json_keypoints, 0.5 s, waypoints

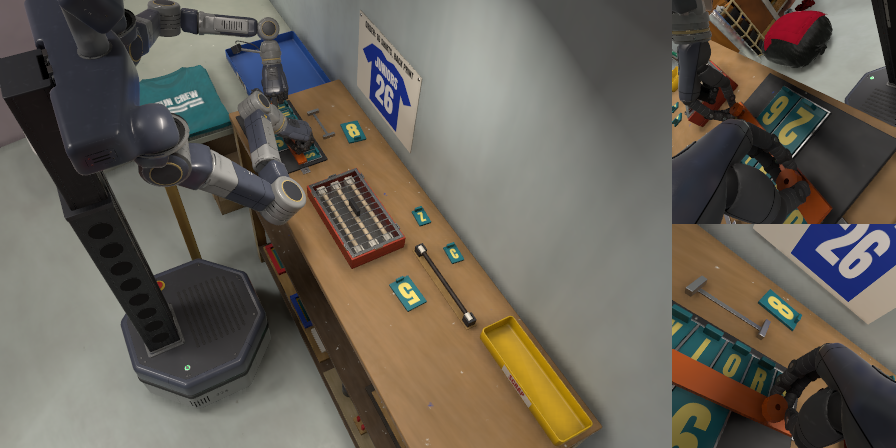R 473 19 43, 1 0 -100, 99 -11 1, 0, tips 1 44 119, 24 61 126, 7 55 122, -10 42 56, -22 41 51. L 472 224 43, 1 0 -100, 31 95 0, 12, tips 28 -34 123, 24 -62 125, 5 -59 124, -10 -42 56, -22 -42 51. Base. Camera 45 -1088 1243, 27 54 -80, 90 -45 0
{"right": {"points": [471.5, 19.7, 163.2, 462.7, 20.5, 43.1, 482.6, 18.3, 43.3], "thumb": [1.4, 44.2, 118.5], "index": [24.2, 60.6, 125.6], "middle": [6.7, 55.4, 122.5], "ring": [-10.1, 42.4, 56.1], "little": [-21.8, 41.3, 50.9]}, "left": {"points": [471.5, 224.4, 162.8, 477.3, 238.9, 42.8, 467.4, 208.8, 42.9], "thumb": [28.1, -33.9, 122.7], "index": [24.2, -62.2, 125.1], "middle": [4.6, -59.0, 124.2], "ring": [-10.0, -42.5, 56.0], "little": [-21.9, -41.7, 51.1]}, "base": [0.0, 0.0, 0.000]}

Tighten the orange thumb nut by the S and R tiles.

{"right": {"points": [471.1, 19.8, 163.8, 462.3, 20.3, 43.7, 482.1, 17.8, 43.9], "thumb": [18.6, 69.7, 106.4], "index": [19.7, 37.4, 116.5], "middle": [4.8, 41.1, 116.4], "ring": [-10.1, 43.1, 55.9], "little": [-21.6, 41.8, 50.9]}, "left": {"points": [470.8, 224.4, 164.2, 474.1, 233.9, 44.2, 467.4, 214.8, 44.2], "thumb": [10.6, -64.5, 107.5], "index": [20.6, -43.0, 117.3], "middle": [5.7, -44.3, 117.1], "ring": [-10.6, -42.0, 56.5], "little": [-21.2, -40.9, 51.5]}, "base": [0.1, 0.2, 0.000]}
